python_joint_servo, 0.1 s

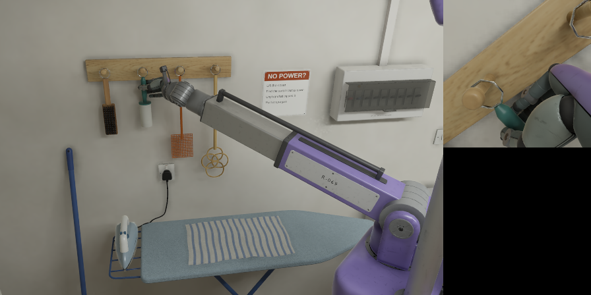R joints -9 105 248 132 34 -53, 971 88 1352, 91 36 -22, 38 -93 5, 12, tips 15 31 122, 21 58 122, 4 58 123, -13 59 119, -28 55 107. Torso joints 684. Camera -124 971 1765, 58 -70 -43, -77 -64 1
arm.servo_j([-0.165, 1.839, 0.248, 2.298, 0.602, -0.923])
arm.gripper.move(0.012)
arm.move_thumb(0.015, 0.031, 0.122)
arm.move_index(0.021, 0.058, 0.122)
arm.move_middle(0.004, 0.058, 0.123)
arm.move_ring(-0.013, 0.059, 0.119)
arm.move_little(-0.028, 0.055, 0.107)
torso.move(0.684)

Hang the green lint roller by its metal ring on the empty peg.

arm.servo_j([-0.166, 1.839, 0.248, 2.297, 0.602, -0.922])
arm.gripper.move(0.000)
arm.move_thumb(0.014, 0.031, 0.122)
arm.move_index(0.021, 0.057, 0.122)
arm.move_middle(0.004, 0.057, 0.123)
